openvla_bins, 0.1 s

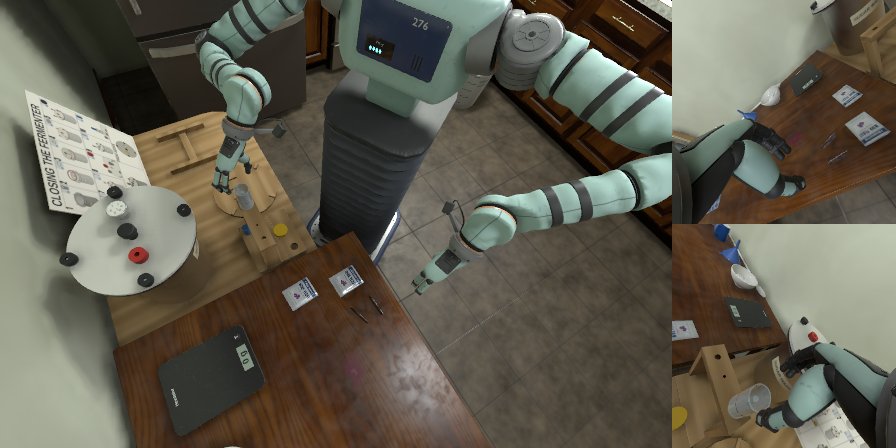R -232 -103 711, -7 43 90, -57 72 -39, 56, tips 13 5 104, 17 74 105, 4 74 105. L 197 120 678, -7 43 90, 70 -61 35, 32, tips 13 -17 104, 17 -61 105, 3 -62 105. Base. Camera 868, 7 -44 -90

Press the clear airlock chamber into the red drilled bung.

127 131 134 128 128 128 180 128 128 128 128 128 128 128 128 128 128 128 128 128 128 128 104 128 128 128 128 128 128 128 128 128 128 128 128
